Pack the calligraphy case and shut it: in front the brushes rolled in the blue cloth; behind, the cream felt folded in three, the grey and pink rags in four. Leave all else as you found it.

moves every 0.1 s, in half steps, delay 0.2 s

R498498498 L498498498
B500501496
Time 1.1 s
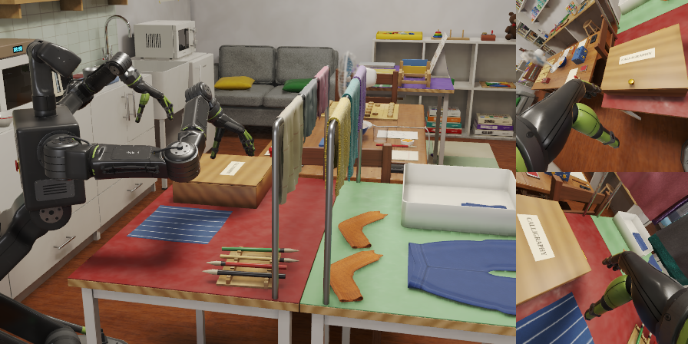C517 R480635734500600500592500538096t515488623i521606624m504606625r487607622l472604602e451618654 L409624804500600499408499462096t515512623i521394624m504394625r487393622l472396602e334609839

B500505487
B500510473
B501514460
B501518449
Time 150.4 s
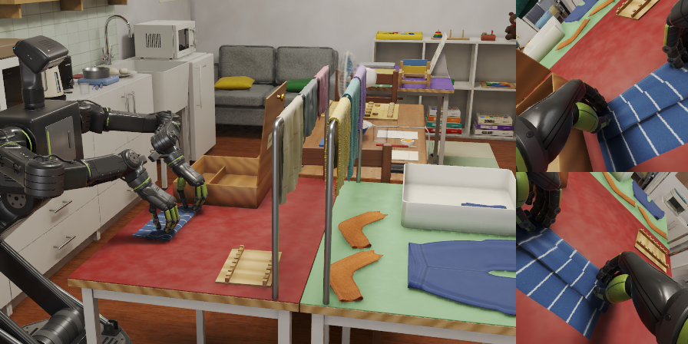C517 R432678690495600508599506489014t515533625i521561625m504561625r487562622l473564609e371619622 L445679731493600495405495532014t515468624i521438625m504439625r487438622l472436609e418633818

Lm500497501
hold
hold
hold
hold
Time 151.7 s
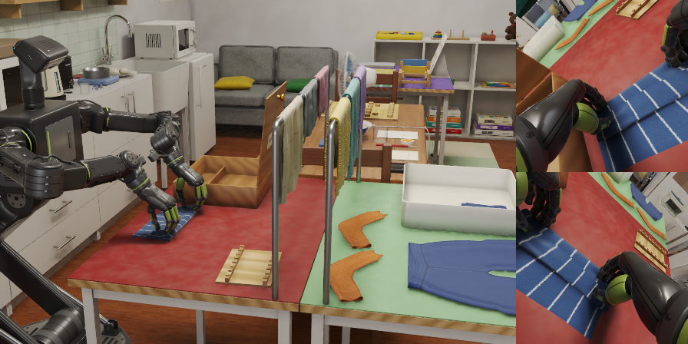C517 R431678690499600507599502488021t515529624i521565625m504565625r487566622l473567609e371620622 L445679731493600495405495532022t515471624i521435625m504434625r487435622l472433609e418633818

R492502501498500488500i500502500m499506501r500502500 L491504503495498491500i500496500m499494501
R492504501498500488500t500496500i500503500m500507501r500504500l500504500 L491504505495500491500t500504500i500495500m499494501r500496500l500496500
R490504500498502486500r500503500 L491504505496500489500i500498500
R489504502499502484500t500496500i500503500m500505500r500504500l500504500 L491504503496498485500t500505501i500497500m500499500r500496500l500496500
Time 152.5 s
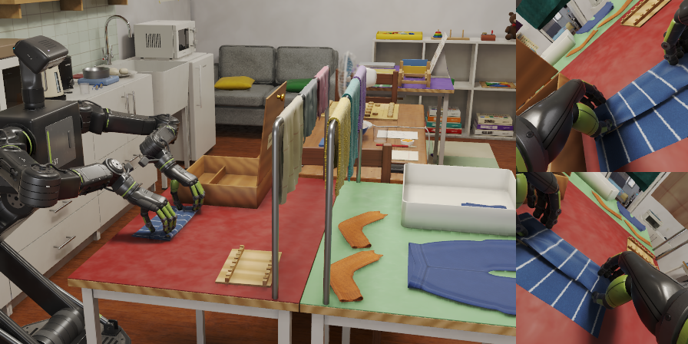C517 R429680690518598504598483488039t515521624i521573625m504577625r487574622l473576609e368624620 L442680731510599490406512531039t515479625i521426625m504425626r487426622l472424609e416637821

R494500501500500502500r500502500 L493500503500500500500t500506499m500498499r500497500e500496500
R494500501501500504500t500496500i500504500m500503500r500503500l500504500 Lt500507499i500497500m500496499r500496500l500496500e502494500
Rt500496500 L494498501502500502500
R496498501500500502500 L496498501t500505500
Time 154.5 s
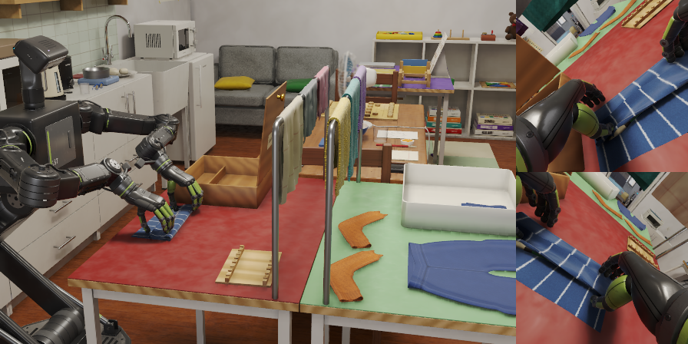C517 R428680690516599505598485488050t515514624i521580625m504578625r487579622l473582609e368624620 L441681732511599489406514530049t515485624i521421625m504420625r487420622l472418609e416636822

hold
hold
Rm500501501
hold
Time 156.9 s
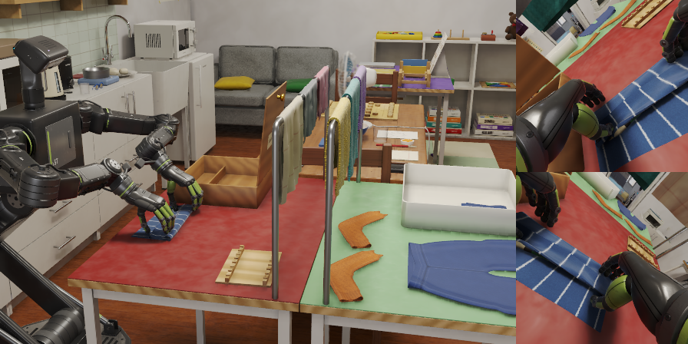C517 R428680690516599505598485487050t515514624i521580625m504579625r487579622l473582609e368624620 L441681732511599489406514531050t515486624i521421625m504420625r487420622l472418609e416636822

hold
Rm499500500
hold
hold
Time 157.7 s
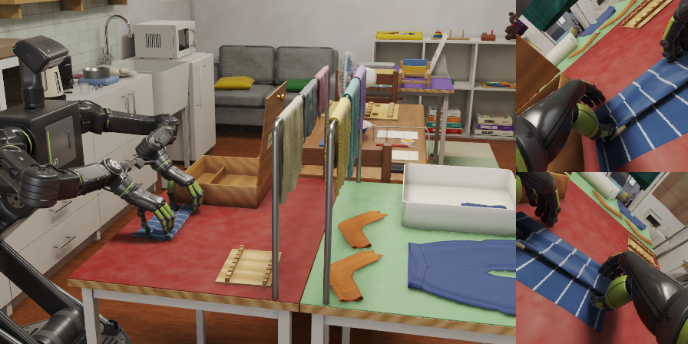C517 R428680690516599505598485488050t515514624i521580625m504579625r487579622l473582609e368624620 L441681732511599489406514530050t515486624i521421625m504420625r487420622l472418609e416636822

Rm501500500
hold
hold
hold
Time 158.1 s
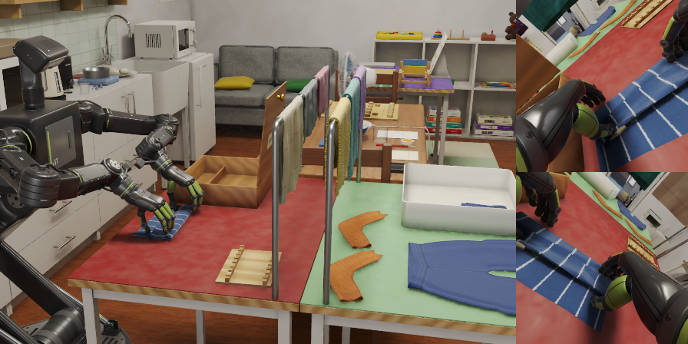C517 R428680690516599505598485488050t515514624i521580625m504579625r487579622l473582609e368624620 L441681732511599489406514530050t515486624i521421625m504420625r487420622l472418609e416636822

hold
hold
hold
Rm499500500
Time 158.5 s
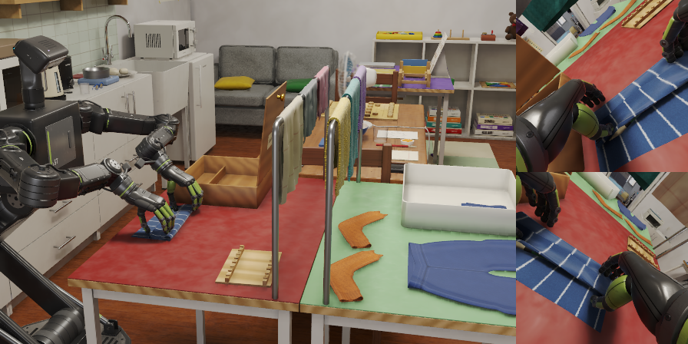C517 R428680690516599505598485488050t515514624i521580625m504579625r487579622l473582609e368624620 L441681732511599489406514531050t515486624i521421625m504420625r487420622l472418609e416636822

hold
hold
hold
hold
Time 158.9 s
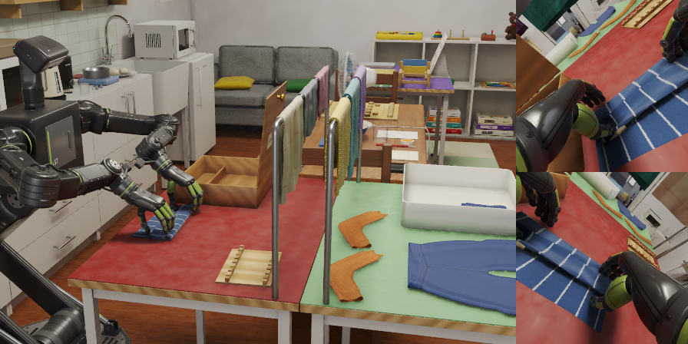C517 R428680690516599505598485488050t515514624i521580625m504579625r487579622l473582609e368624620 L441681732511599489406514531050t515486624i521421625m504420625r487420622l472418609e416636822

hold
Rm500501501
hold
hold
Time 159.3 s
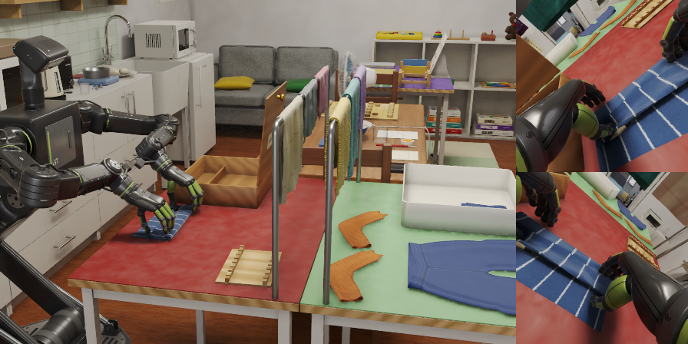C517 R428680690516599505598485488050t515514624i521580625m504579625r487579622l473582609e368624620 L441681732511599489406514531050t515486624i521421625m504420625r487420622l472418609e416636822

Rm501500500
hold
hold
hold
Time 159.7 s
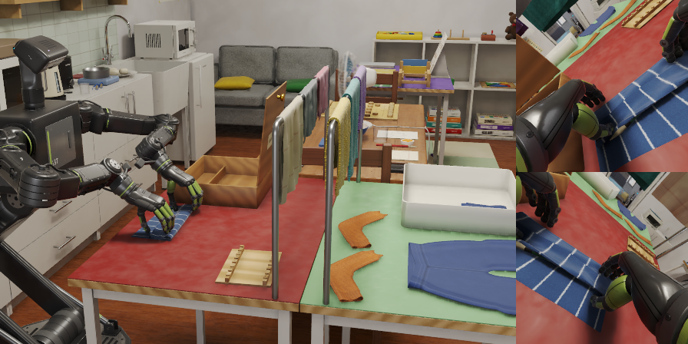C517 R428680690516599505598485488050t515514624i521580625m504579626r487579622l473582609e368624620 L441681732511599489406514531050t515486624i521421625m504420625r487420622l472418609e416636822

hold
hold
hold
hold
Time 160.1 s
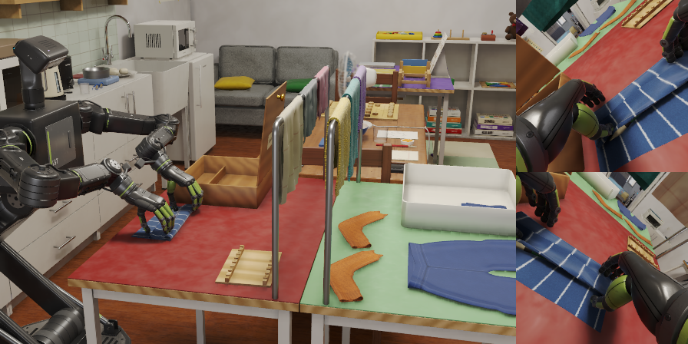C517 R428680690516599505598485487050t515514624i521580625m504579626r487579622l473582609e368624620 L441681732511599489406514531050t515486624i521421625m504420625r487420622l472418609e416636822

Rm499500500
hold
hold
hold
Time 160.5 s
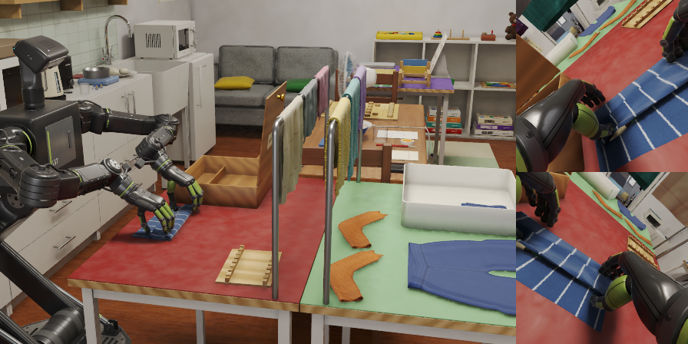C517 R428680690516599505598485488050t515514624i521580625m504579625r487579622l473582609e368624620 L441681732511599489406514531050t515486624i521421625m504420625r487420622l472418609e416636822

Rm500501500
Ri500499500
R498496500 L498494500
R498490500i499500500r500499500l500498500 L498490500r500502500l500502500
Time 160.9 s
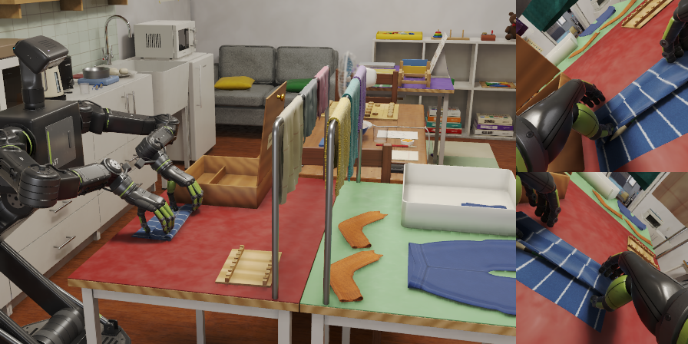C517 R428680690516599505598485488050t515514624i521579625m504580625r487579622l473582609e368624620 L441681732511599489406514530050t515486624i521421625m504420625r487420622l472418609e416636822

R500484500t500501500i500499500m500499500r500500499l500499500 L500484500m500501500r500501500l501500500
R500480502t500502500m500498500r500499500 L500478500t500499500i500501500l501500500
R498482502t500505500i500498500r500495500l499495500 L498478500
R498486502500498502500t500502500i500498500m500497500r500498500l499498500 L498482500t500497500i500503500m500503500r500502500l500503500
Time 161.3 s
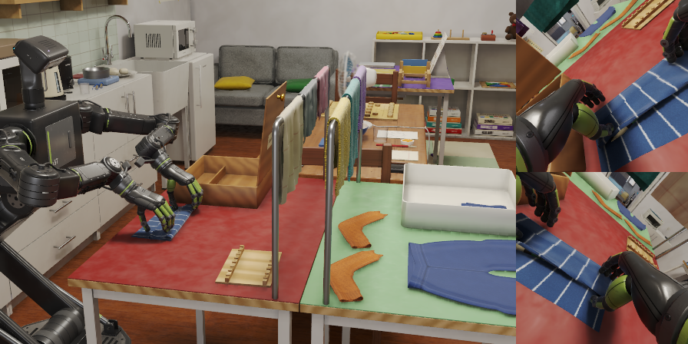C517 R428677690516599505598485487049t515515624i521578625m504579625r487579621l473581609e368623620 L441678732511599489406514531050t515486624i521421625m504421625r487421622l473419609e416635822

R500490500t500504500i500498500m500499500r500498500l500498500 L498488500500502502500t501496500m500501500
R500494500501496504500t500502500i500498500m500497500r500498500l500498500 L498494500501504504500t500498500m500502500r500502500l500501500
R502496502501494504500t500503500m500499500 L496496499501506504500t500498500i500502500r500504500l500503500
R501496504501494504500i500498500m500498500r500498500l500498500 L492496497501506504500t500493499i500505499m500502500r500506500l500506500
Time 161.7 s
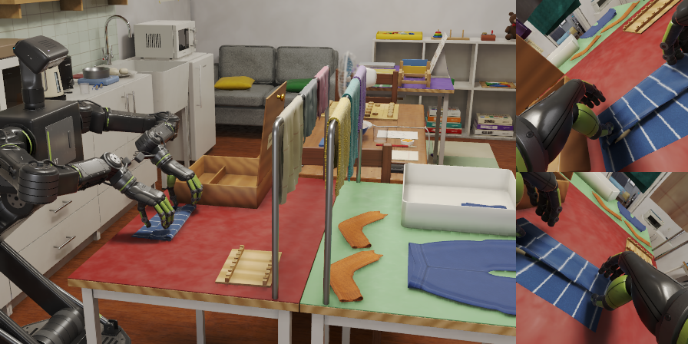C517 R428675690514599505598486489043t515518624i521576625m504577625r487576622l472578609e367621619 L441676732510599489406513531044t515483624i521424625m504423625r487423622l473421609e416633822

R501496504501494504500t500504500i500495500m500495500r500497500l500497500 L491496494501506504500t500496500i500505500m500504500l500504500
R501496504501494504500t500504500r500495500l500495500 L491496494501506504500t500497500i500505500m500504500r500505500l500504500
R501496504501496504500t500504500i500495500m500495500 L491496494499506504500t500498500i500504500m500504500l500504500
R503496507501496504500t500501500i500499500m500499500r500495500l500495500 L489498494499506504500t500497500i500505500m500504500r500504500l500504500
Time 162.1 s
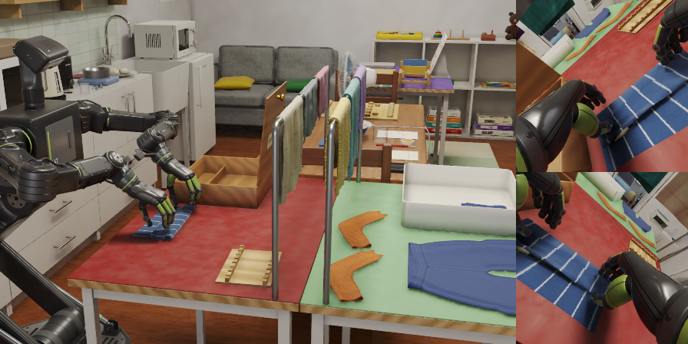C517 R428675691510599507599490493036t515522624i521573625m504573625r487572622l472574609e367620619 L439675731506599490407509536036t515478624i521428625m504426625r487429622l473426609e417633822

R503496505501494504500t500507498i500497499m500498499 L489498494501506504500i500504500m500504500r500503500l500504500
R503496505499494504500t500504500i500495500m500495500r500495500l500495500 L489496494501506504500t500497500i500504500m500504500r500505500l500505500
R501498504499496504500i500496500 L491496494501504504500t500497500i500504500m500504500
R501498504501496504500t500501501i500497501m500496501r500495500l500495500 L493498495501504504500t500497500i500505500m500504500r500505500l500505500
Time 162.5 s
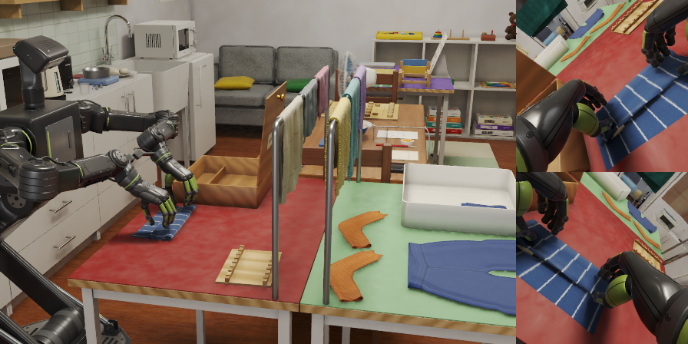C517 R429675692507599508600494497027t515527624i521569625m504569625r487567622l472569609e368619620 L437675730502599490409506540028t515475624i521434625m504431625r487433622l473431609e417632821

R502498502501494504500t500503500i500496500m500495500r500497500l500497500 L494498497501506504500t500497500m500504500
R500498500501494504500t500504500i500495500m500495500 L494498497501506504500t500497500m500504500
R498500502t500501500i500499500m500499500r500499500l500499500 L496502499t500497500m500504500
R500504500500498502500t500505499i500497499m500498499e502496502 L498508500500502500500t500496500
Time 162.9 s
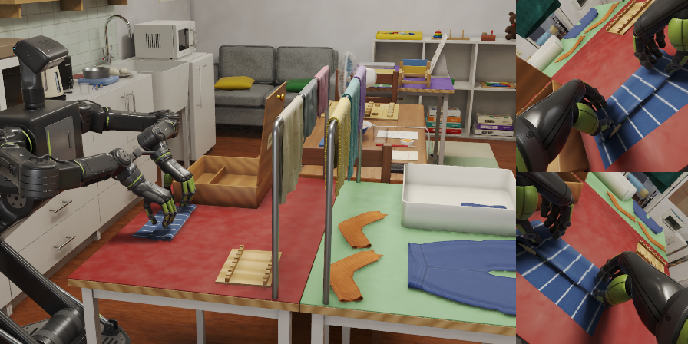C517 R429675693503600508600497501019t515530624i521563625m504563626r487562622l473564609e368619620 L436675729499600491410503544020t515472624i521439625m504436625r487439622l472436609e417632821

R498510502t500501500i500499500e504498501 L498514502i500502500m501500500
R498514502t500507498i500496499m500497499 L500516502t500499500i500501500m500501500
R498512502t501512496i500494498m500496499 L500512500t500497500i500502500
R498508500t500500501i500500501m500500501 L498508500t499499500i500499500m500501500
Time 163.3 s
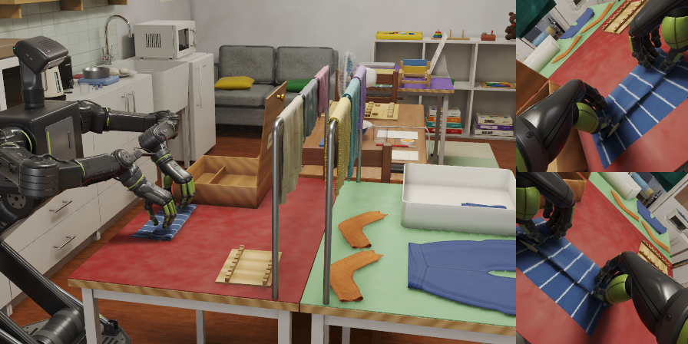C517 R429677693501600508600498502011t515534624i521560625m504560625r487561622l473563609e369619620 L436678728498600491411502545014t516468624i521440625m504439625r487439622l472437609e417633821

R498504500t500499501i500501501m500501501 Lt500496499i500503499r500503500l500502500
Rt499493502i500503501m500502501r500499500l500498500 L498500502t499500500i500499500r500500499l500501500
Rm500502500r501500500l499500500 Lr500499500
Rr500501500l500501500 Lt500502501l500499500
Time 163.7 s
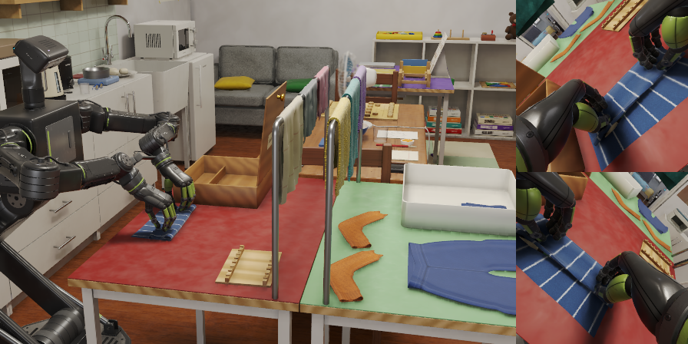C517 R429678693502600508600498502007t515537624i521559625m504559625r487561622l473563609e369619620 L436679728498600491411502545010t515466624i521442625m504440625r487440622l472438609e417634821

Rr500501500l500501500
Rm500501501
hold
R502498500 L500500500
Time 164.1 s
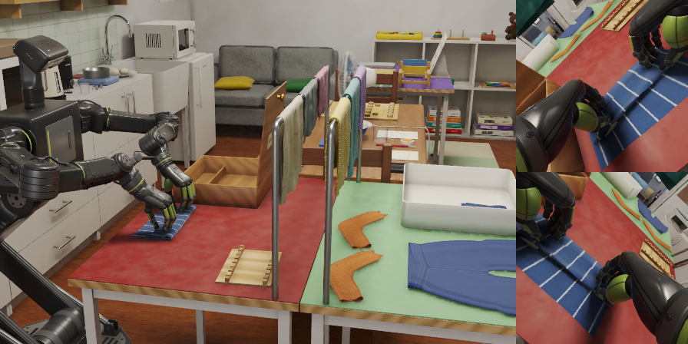C517 R429678693502600508600498502012t515534624i521560625m504560625r488561622l472563609e368619620 L436679728498600491411502545013t515467624i521440625m504440625r487439622l472437609e417634821

R504500501 L502502498
R506500499 L504500499
R508500499 L506498499
R509498497i500501500m501501500 L511498498m500499501
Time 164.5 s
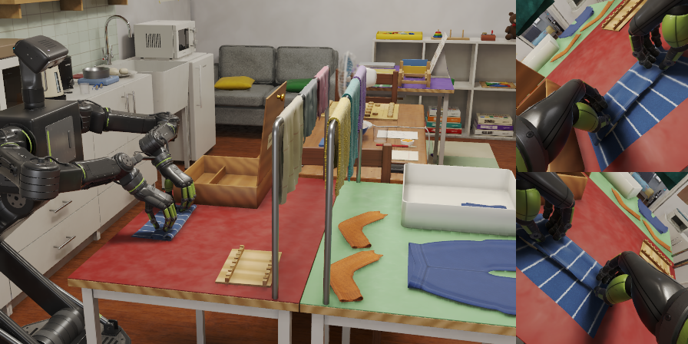C517 R430678693502600508600498502012t515534624i521560625m504560625r488561622l472563609e369620620 L436680728498600491411502545012t515467624i521440625m504440625r487439622l472437609e417634821

R509498497i500501501 L513498496
R511498498i500502501 L513498496m499498501
R510500500 L511498498
R511500498 L511498498
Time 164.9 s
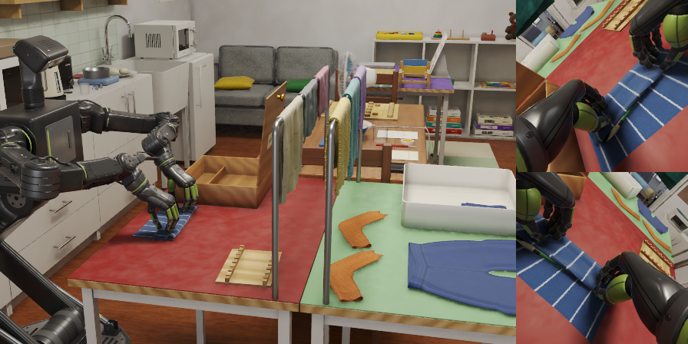C517 R432678692502600508600498502011t515534624i521559625m505561625r488561622l472563609e369619621 L439679728498600491411502545012t515468625i521440625m504441625r487439622l472437609e417634820

R509502497i501503501m499499500 L512498498m500498501
R509502497i501503501 L511498498
R509502497500500500500 L511498498
R508502499i500501500 L511500498
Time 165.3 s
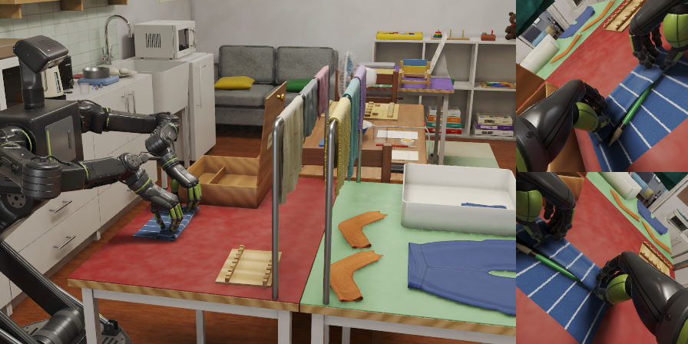C517 R435678691502600509600498502012t515534624i521561626m504561625r488561622l472563609e370619621 L442679727498600491411502545013t515468625i521440625m504439625r487439622l472437609e417634819

R508500499 L511500498
R508500499 L508500499
R506498499 L506500499
R504498499i499500500m500501500 L504500499
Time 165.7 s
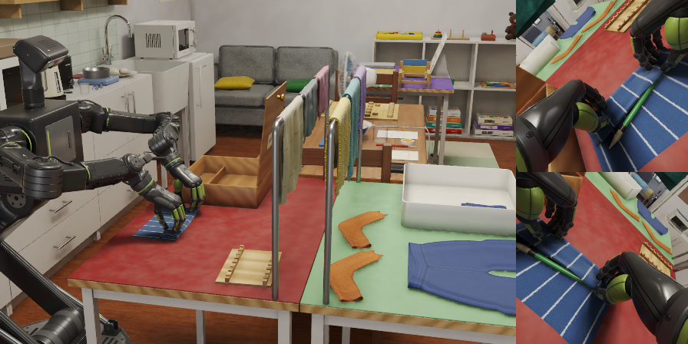C517 R437678691502600509600498502012t515534624i521561626m504560625r488561622l472563609e371620622 L445679726498600491411503545013t515468625i521440625m504440625r487439622l472437609e418634819

hold
Ri499499500 L500502500m501498501
Ri500499500
Rm500501501
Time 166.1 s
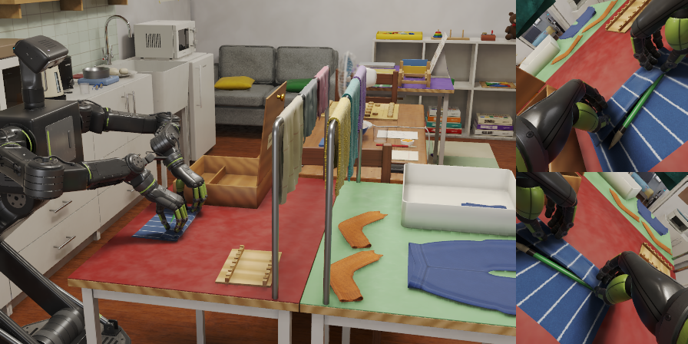C517 R438678691502600509600498502012t515534624i521561626m504560625r488561622l472563609e371619622 L446679726499600491411503545013t515468625i521440625m504440625r487439622l472437609e418634818

Lt500499500
hold
Lm499497501
R502500500 L500502502
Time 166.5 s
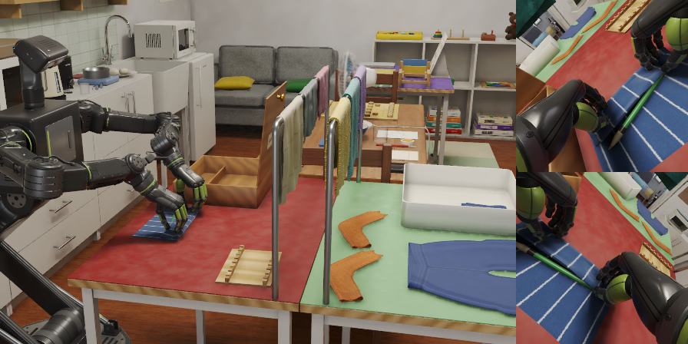C517 R438678691502600509600498502012t515534624i521561626m504560625r488561622l472563609e371619622 L446679726499600491411503545012t515467625i521440625m505440625r487439622l472437609e418634818

R504500499500500498500 L502502500
R504500499499500496500 L506502501500500498500
R506500499499500494500 L506504499499500494500m500499501
R506500499499500494500 L506504499499500494500
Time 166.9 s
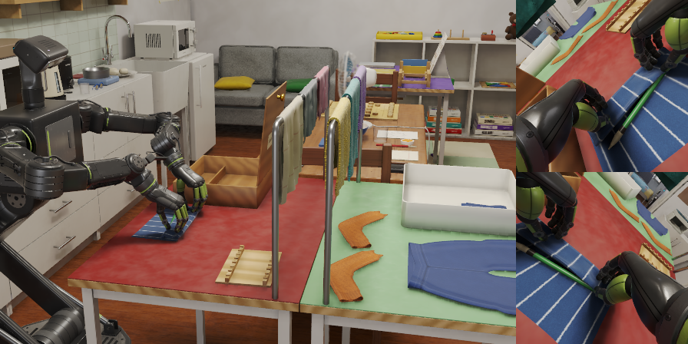C517 R439678691503600509600497502012t515534624i521560626m504560625r488561622l472563609e371620622 L446679726499600491411503545013t515467625i521440625m504438625r487439622l472437609e418634818

R509500497499500494500t500500501 L506504499499500494500t500501500m500501500
R509500497499500494500m501500500 L506504499499500494500m500502499e500500500
R509502497499500494500t500499501 L506502499499500494500e500500500
R506502499499500494500 L506500499499500494500
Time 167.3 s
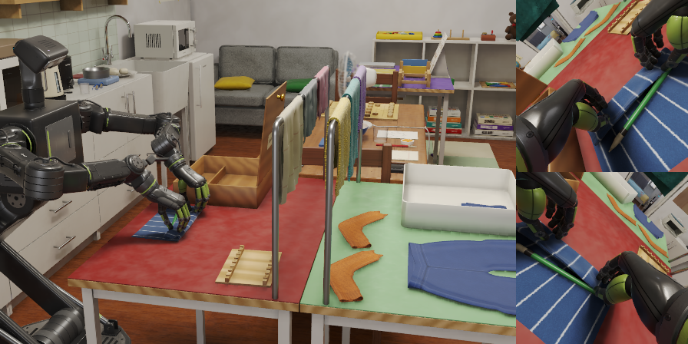C517 R441678690507599507600492503011t515535624i521560626m504561626r488561622l472563609e371620622 L448679726504599490411508545011t515465624i521440625m504438626r487439622l472437609e418634818

R504500499497500493500 L506500499499500494500i500499500
R506500499497500493500m499501501 L506500499499500494500t500501500
R508500499499500492500 L506498499497500491500
R511500498499502494500 L509498497
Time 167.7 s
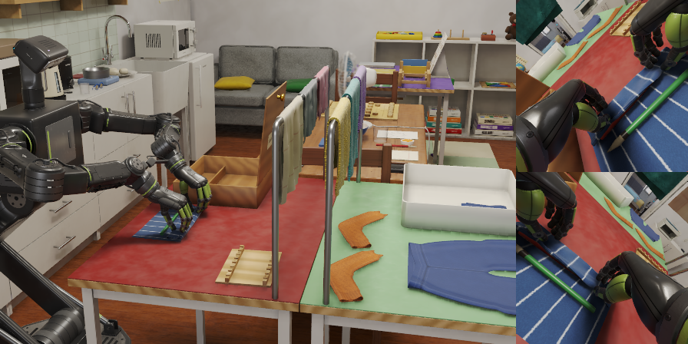C517 R443678690513599506599487503011t515534625i521560625m505560625r488561622l472563609e371621622 L450680725508599490411512545013t515467624i521439625m504439625r487439622l472437609e418635818

R511498498499502496500 L512498498499500496500
R515498496499500496500i501501500 L514498498499500496500
R517498497 L515498496
R515498496501500496500 L515498496501500496500
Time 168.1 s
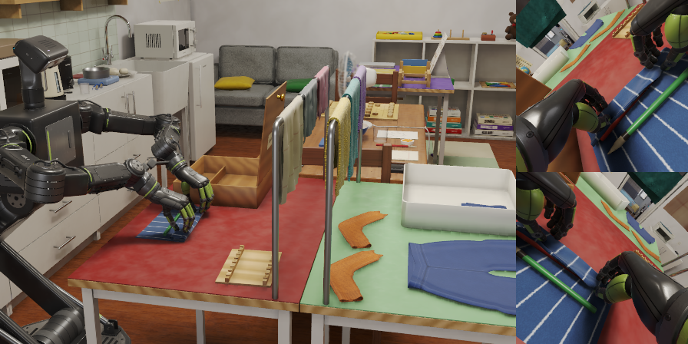C517 R445678689516599505599484502011t515534625i521560626m504560626r488561622l473563609e371622622 L453680725512599488412516545013t515467624i521439625m504439625r487439622l472437609e418635818

R513500496m500502500 L514498498
R511500498498500498500i499500500 L511500498
R506500499 L506500499498498498500t500500501
Rt500500499 L504500501
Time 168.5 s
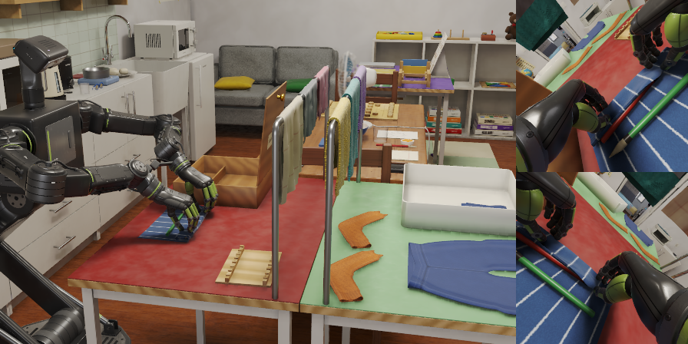C517 R449678688519598505598481503012t515533625i521560625m504561625r488561622l472563609e372623623 L456679724514598489412517545013t515467624i521439625m504439625r487439622l472437609e418635817

R500500500
Rt499500499
Rm500499500
Lt500501500
